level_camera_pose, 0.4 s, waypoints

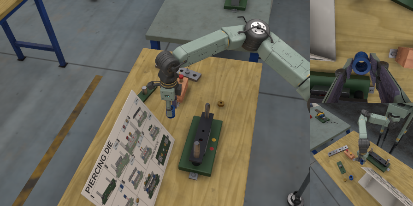R -17 957 855, -1 100 1, 21 0 98, 36. Base. Camera 1048, -6 73 68, 100 8 0
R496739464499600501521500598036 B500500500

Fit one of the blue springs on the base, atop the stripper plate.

R524710456499600501529500596000
